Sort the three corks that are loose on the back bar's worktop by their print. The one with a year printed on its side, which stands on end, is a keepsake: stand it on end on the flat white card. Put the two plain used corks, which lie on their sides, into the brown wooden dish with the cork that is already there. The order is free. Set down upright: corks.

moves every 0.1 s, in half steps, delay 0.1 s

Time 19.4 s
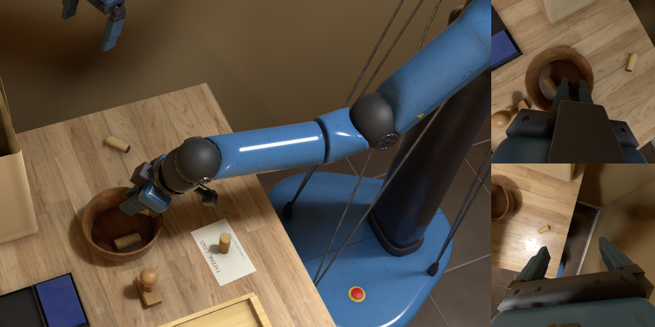C554 R450782527479597488424492564094e528759562 L473822457450585516529500596020e579767472

L488548504500498500500
L491540504
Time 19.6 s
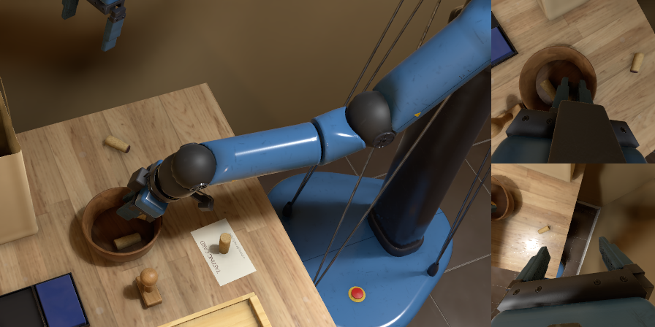C554 R450782527479597488424492564094e528759562 L471828457450585516529500596020e577766472

L494528501
L499518502
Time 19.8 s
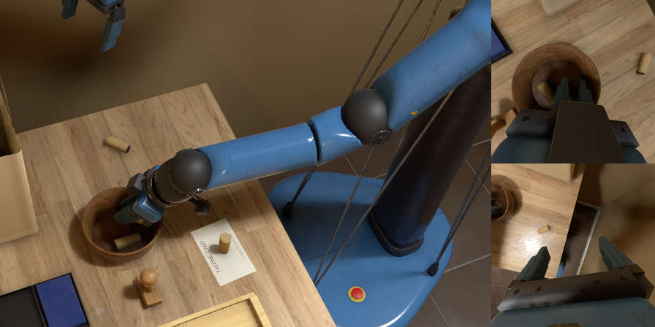C554 R450782527479597488424492564094e528759562 L471831457450585515529500596020e575765471

L501510503
hold
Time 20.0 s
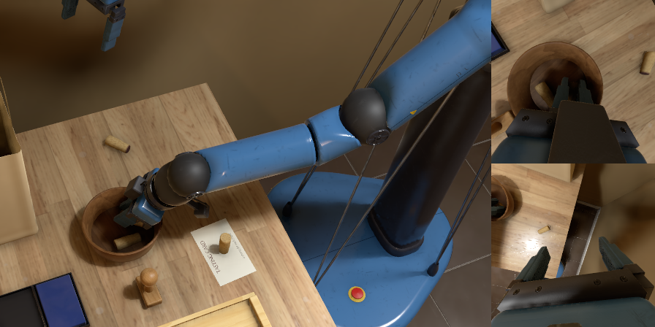C554 R450782527479597488424492564094e528759562 L471832458449585515529500596020e575764471

L500500500
hold
hold
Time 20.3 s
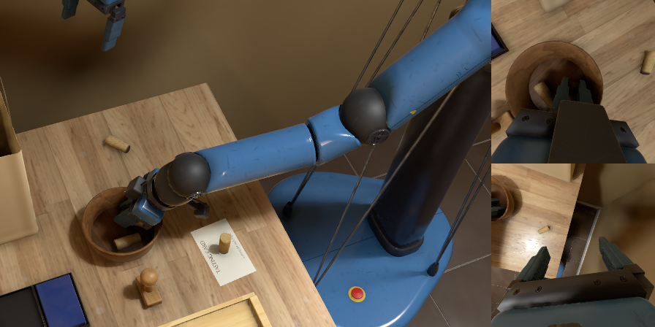C554 R450782527479597488424492564094e528759562 L471833458449585515529500596020e575764471

L500498500500500500510
L500498500500500500508
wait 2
